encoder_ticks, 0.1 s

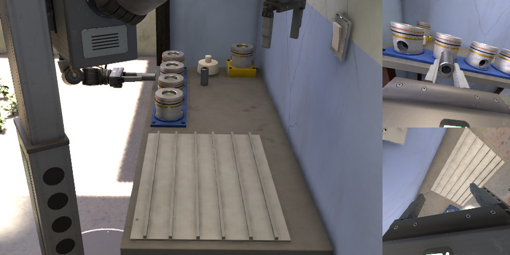R joints 149 52 -136 120 -78 30 -138, 417 -403 408, 0 0 -100, -97 -26 0, 110. L joints 3 57 -87 80 72 27 -116, 369 386 39, 87 -50 1, -50 -87 0, 33. Torso joints 830. Base. Camera -282 -1169 700, 44 76 -47, 87 -50 2
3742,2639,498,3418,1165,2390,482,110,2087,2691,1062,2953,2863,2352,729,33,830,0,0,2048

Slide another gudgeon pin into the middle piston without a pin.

3741,2641,498,3420,1166,2388,483,110,2072,2670,1101,2925,2844,2371,734,18,831,0,0,2048
